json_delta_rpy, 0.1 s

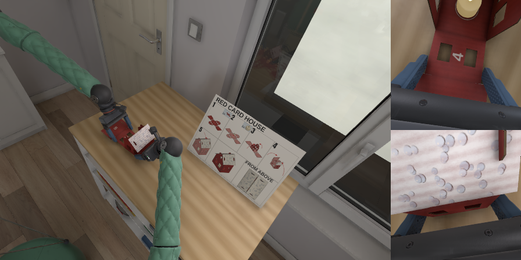R 742 35 19, -22 68 -70, 95 30 0, 91. L 699 173 24, 14 -45 -88, -96 -29 0, 89. Camera 486 -502 864, 47 45 -76, 78 -61 12

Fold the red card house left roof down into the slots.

{"right": {"position": {"x": -0.1, "y": -0.3, "z": 0.1}, "grip": 0.79}, "left": {"position": {"x": 1.7, "y": -4.2, "z": 8.0}, "grip": 0.78}}
